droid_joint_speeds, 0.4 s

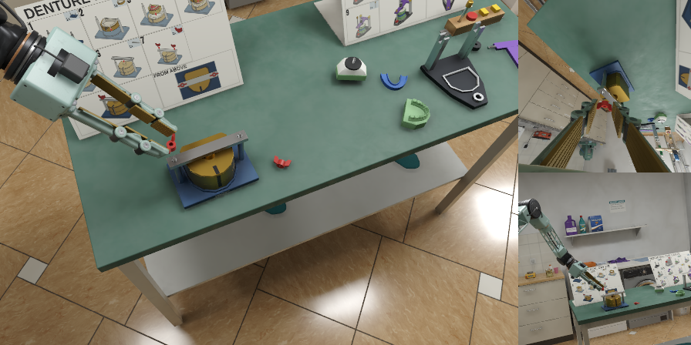R joints -52 55 88 -62 56 -45, 771 551 168, 60 -43 -68, 59 81 2, 38. Torso joints 227. Camera 756 63 832, 21 45 -87, 91 -41 1

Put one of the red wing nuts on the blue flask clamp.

[-0.04, 0.04, 0.22, -0.47, 0.00, 0.36, 0.84, 0.000]
